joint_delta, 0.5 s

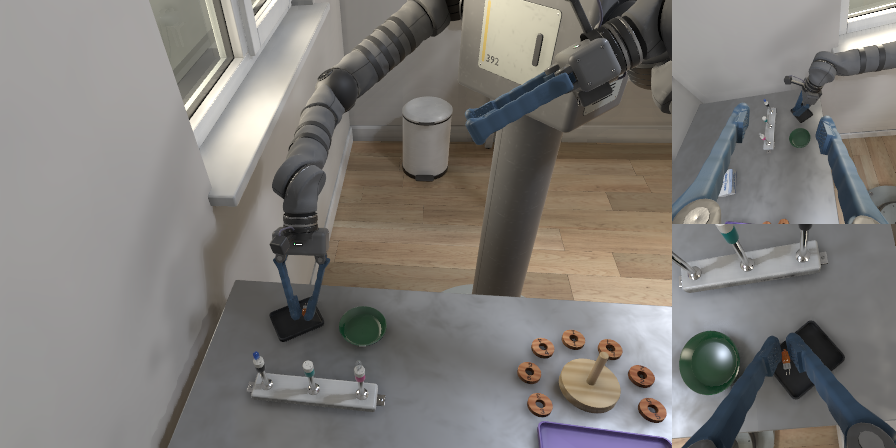R joints 66 7 -71 61 -139 72 -19, 697 76 852, 33 38 -86, 76 -65 0, 8. L joints 46 65 -2 141 -127 98 -26, 451 236 1236, 73 -46 -50, -66 -64 -38, 84. Camera 897 621 1583, -35 -65 -67, -83 54 -9

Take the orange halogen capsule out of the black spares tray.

R501486480524563512377493 L500500500500500500500454
